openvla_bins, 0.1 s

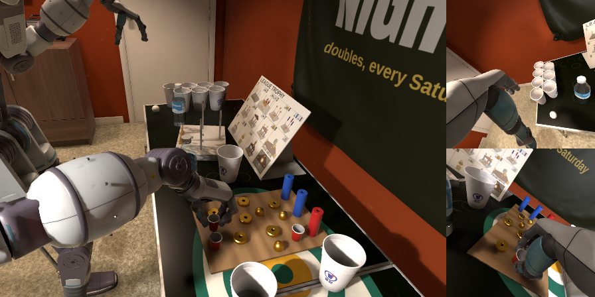R -28 199 772, -3 85 53, 94 -15 29, 23, tips 21 36 153, 34 80 155, 9 79 154. L -428 -511 1286, -3 84 54, -69 37 -62, 119, tips 21 14 152, 30 -130 154, 6 -130 154. Base. Camera 624, 5 -85 -52

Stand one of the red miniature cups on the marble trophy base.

127 111 131 128 127 127 17 128 128 128 128 128 128 128 128 128 128 128 128 128 128 128 255 128 128 128 128 128 128 128 128 128 128 128 128
